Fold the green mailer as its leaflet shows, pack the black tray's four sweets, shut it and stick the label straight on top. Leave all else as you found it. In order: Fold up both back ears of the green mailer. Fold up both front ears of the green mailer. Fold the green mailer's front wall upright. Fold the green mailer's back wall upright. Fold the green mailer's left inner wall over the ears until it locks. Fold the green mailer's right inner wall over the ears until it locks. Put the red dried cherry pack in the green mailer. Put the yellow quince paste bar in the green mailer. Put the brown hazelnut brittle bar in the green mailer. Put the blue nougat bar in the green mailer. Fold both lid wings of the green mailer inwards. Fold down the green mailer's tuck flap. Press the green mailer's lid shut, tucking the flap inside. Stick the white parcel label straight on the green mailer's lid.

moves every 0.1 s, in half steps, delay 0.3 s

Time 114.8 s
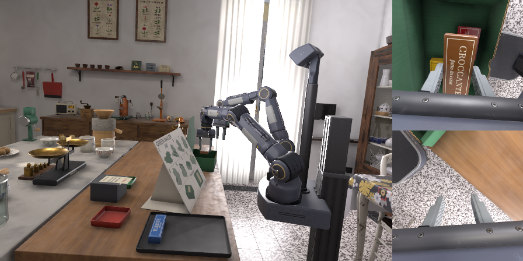C508 R546578718500600500430500571045e608499674 L519588663500600499599500486048e554525593

hold
L500522497
L501548499
L501560499
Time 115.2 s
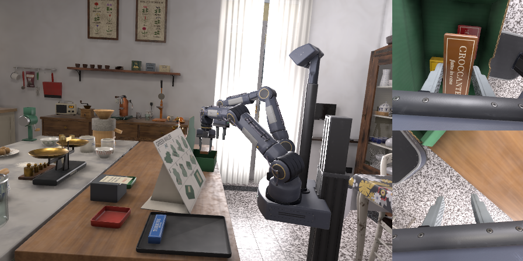C508 R546578718500600500430500571045e608499674 L519588662500600499599500486048e554525593

L501554499
L501540499
L501526499
L500512497
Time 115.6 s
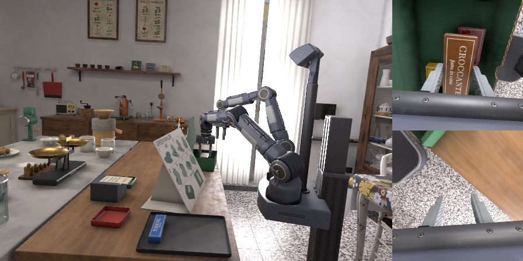C508 R546578718500600500430500571045e607499674 L519599663500600499599500486048e553527593

L501506496500500500509
hold
hold
hold
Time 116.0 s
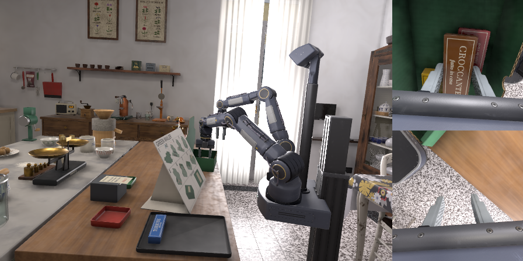C508 R546578718500600500430500571045e608499674 L519604663500600499599500486048e552529593

hold
hold
L501490496
L501442493
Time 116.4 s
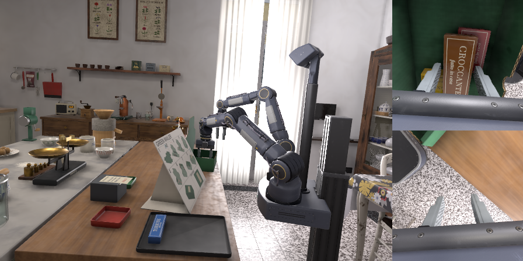C508 R546578718500600500430500571045e608499674 L519604663500600499599500486057e552529593

L501396479
L504408434
L507450388500498500497
L513478366501498499496
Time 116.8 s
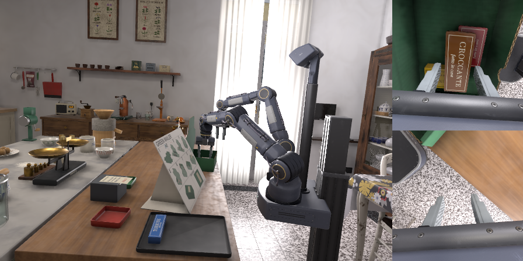C508 R546578718500600500430500571045e608499674 L519592661500600500599500487057e554524591

L521492363501498499500
L530500366500498500497
L538500363
L541498366499498499500
